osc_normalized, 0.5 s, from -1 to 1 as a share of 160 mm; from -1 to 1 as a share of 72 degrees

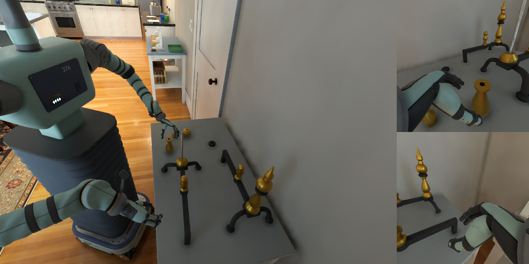R 494 -199 950, 32 55 -77, 86 -50 0, 44, tips 13 11 105, 18 67 106, 3 68 106. L 347 278 840, 21 -61 -77, -95 -32 0, 72, tips 13 3 105, 18 -82 106, 3 -81 106. Base. Camera 678 -449 1552, -17 75 -64, 96 27 6

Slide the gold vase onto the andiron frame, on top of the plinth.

[0.002, 0.000, -0.002, 0.000, 0.000, 0.000, -0.10, 0.000, 0.000, 0.000, 0.000, 0.000, 0.000, 0.000, 0.000, 0.000, 0.017, -0.050, -0.073, 0.000, 0.000, 0.000, -0.79, 0.000, 0.000, 0.000, 0.000, 0.000, 0.000, 0.000, 0.000, 0.000, 0.000, 0.000, 0.000]
